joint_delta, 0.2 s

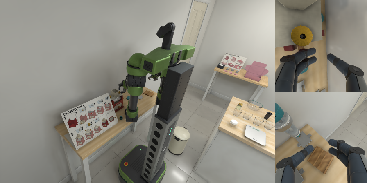R joints 58 -12 141 51 -99 80, 371 -469 197, 49 -41 -77, -64 -77 -1, 36, tips 0 -27 145, 12 26 146, -12 26 146. L joints -48 1 117 -46 -66 -144, 491 -52 144, 48 4 -88, 87 -14 47, 25, tips 0 23 145, 12 -21 146, -12 -18 146. Torso joints 712. Base. Camera -431 884 981, 50 -68 -53, -76 -64 11

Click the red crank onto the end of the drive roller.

R500500500500500500499t500501499i500500499m500500500 L500501499500500499508t500504500i500496501m500493501 B500500500
